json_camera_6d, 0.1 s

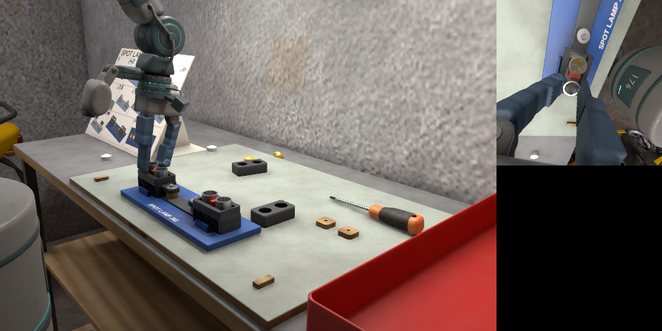R -203 -3 930, -14 97 18, -76 1 -65, 25. Base. Camera 362, 0 -95 -30
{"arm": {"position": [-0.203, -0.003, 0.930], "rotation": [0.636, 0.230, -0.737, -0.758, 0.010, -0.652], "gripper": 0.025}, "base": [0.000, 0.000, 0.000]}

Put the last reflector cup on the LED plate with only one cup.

{"arm": {"position": [-0.203, -0.001, 0.930], "rotation": [0.636, 0.230, -0.736, -0.758, 0.012, -0.652], "gripper": 0.021}, "base": [0.000, 0.000, 0.000]}
